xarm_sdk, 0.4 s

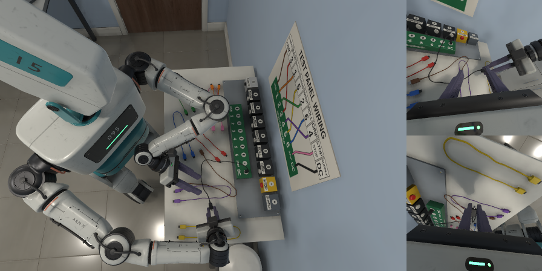R 532 1 90, -31 40 -86, -69 -72 -8, 15. L 427 49 168, 77 15 -61, 52 -70 48, 65. Base. Camera 517 -52 1069, -20 30 -93, 83 56 1
right.set_servo_cartesian([532.1, 0.7, 89.7, -174.5, 29.9, -40.8])
right.set_gripper_position(99)
left.set_servo_cartesian([427.2, 48.8, 168.1, 141.8, -38.5, 63.0])
left.set_gripper_position(433)
base.move(0.0, 0.0, 0.0)

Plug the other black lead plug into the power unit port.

right.set_servo_cartesian([486.5, 32.9, 115.6, -177.8, 54.7, -49.0])
right.set_gripper_position(0)
left.set_servo_cartesian([425.9, 46.6, 168.2, 140.6, -37.8, 64.6])
base.move(0.0, 0.1, 0.0)
